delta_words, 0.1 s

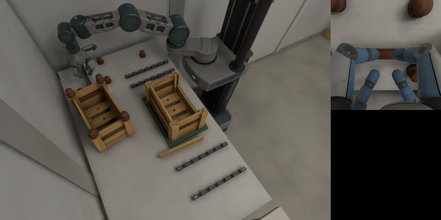R -442 906 786, 0 100 0, -30 0 -96, 41, tips 0 -30 157, 30 0 157, 0 30 157, -31 0 158. Base. Camera 979, 1 86 51, 100 -1 0

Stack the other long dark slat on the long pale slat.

R left 2 down 17 away 6 tipaway 0 close 1i500500500m500500500r500500500 B500500500
